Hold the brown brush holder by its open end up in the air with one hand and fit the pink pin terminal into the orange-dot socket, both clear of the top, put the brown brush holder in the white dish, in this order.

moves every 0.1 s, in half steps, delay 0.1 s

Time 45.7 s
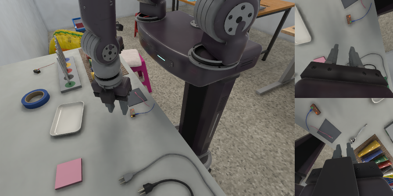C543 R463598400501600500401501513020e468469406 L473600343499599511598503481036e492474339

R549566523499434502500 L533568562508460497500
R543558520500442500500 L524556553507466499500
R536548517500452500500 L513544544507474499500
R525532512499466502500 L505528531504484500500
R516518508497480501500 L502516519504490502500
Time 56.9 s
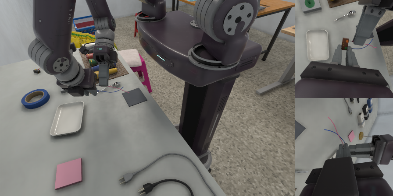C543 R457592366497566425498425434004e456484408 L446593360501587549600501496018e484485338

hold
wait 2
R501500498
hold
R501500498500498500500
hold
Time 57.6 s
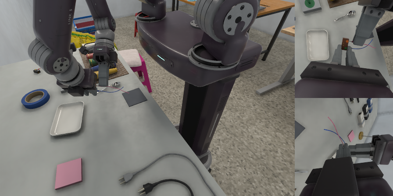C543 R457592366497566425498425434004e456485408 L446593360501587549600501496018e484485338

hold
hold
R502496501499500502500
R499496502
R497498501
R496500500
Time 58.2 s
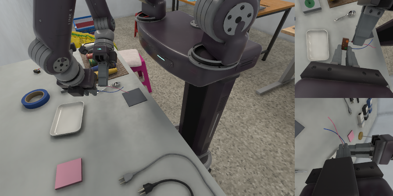C543 R456592366497566425499425434004e456485409 L446593360501587549600501496018e484485338

R493498501501500503500
R490498502501498503500
R488498501500498504500 L504498500
R486498502500498504500
R484498501500498504500
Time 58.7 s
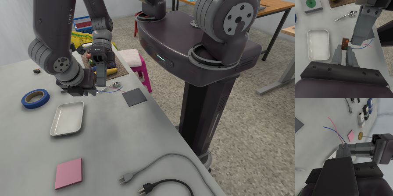C543 R455592366498566425502425434004e455485409 L446593360500587549600502497018e484485338

R484498501
R488498501
hold
R498498499
R504498500500504500500
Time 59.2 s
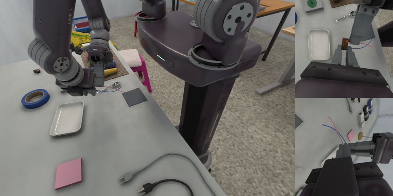C543 R453592366499566425503425434004e454485410 L445593360499587549600502498018e484485338

R506498501
R506498501
R504498500
hold
hold
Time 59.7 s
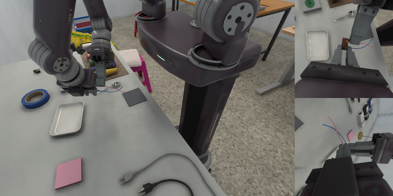C543 R454592366498566425502425434004e455485410 L446593360501587549600501496018e484485338

R502498501500500500512
hold
hold
hold
R504498502
R504494506
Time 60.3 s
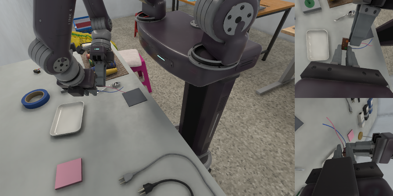C543 R454592366498566425502425434016e455485410 L446593360501587549600501496018e484485338

R506488511
R508482521503502499500
R512474530510504498500 L502498501500498500500
R519470535521506497500 L496502498496492498500
R524468538533510496500 L490506498495486496500
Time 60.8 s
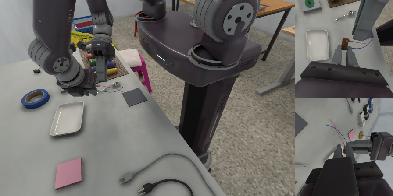C543 R455588370497568427500427432016e457479413 L446593360501587549600501496018e484485338

R527472532540514495500 L478514496493476492500
R527476526542514495500 L466522493488462488500
R520484518532510497500 L450530490484448486500
R515490511521508499500 L439536489481436484500
R508496506512504499500 L431544487478424485500
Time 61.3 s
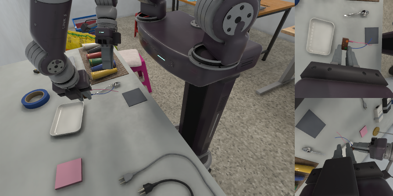C543 R461582378493588453491452413016e476463415 L439598359497591541596492525018e479489340

R504498502 L429550486477416487500
L433552486480418491500
L440550487481424493500
L451542490484436497500
L464532492488450501500
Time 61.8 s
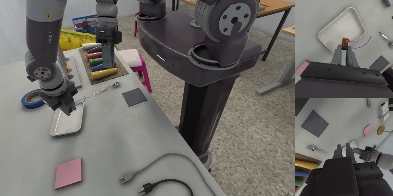C543 R462581379493590457489457411016e478462415 L420611355489598517554492584018e469500346

L476522495493466501500
L486514496495478502500
L495506497
L500500500
L502498501500500500500
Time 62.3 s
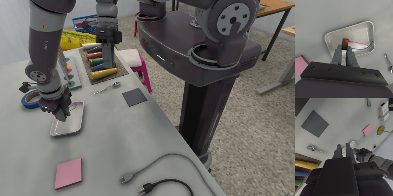C543 R462581379493590457489457411016e478462415 L414617354485599507528498596018e466507349

hold
L503500499
L502510496
L503520495
L503528495
L503530495
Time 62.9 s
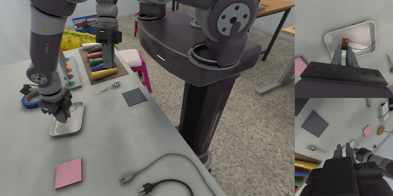C543 R462581379493590457489457411016e478462415 L414620353485599507528498596018e465509348

L502524496500500500500
L503516499
L502510501
L502506501
L502506501
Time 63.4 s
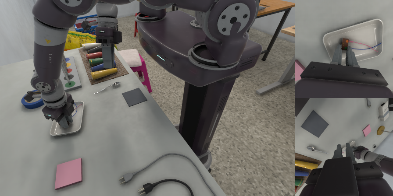C543 R462581379493590457489457411016e478462415 L414626352485599507528497596018e464514348

hold
hold
L504502502500500500514
L504500502
R502498501 L502498501
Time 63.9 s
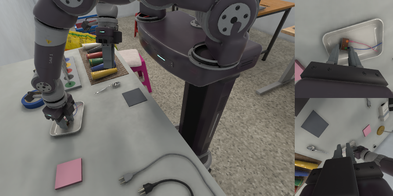C543 R462582379493590457489457411016e478462415 L414626352485599507528497596032e464514348

L503494499
L503488499
L502482501
L502468501
L500452500
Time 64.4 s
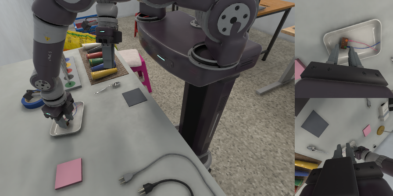C543 R462581379493590457489457411016e478462415 L414623353485599507528497596032e465512348

L500440500
L502432501
L503436499
L503446499
L500462500
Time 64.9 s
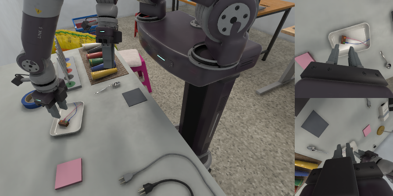C543 R462581379493590457489457411016e478462415 L414608352485599507528498596032e468500348

L502476501
L502488501
hold
hold
hold
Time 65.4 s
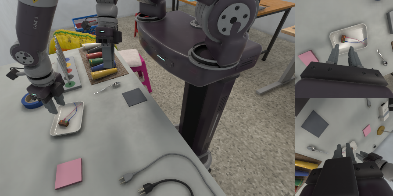C543 R462581379493590457489457411016e478462415 L414603352485599507528498596032e470496348

hold
hold
hold
hold
hold
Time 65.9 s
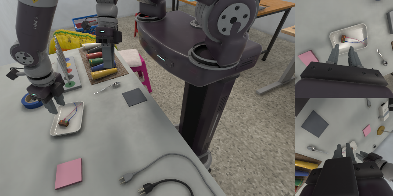C543 R462581379493590457489457411016e478462415 L414603352485599507528498596032e470496348

done
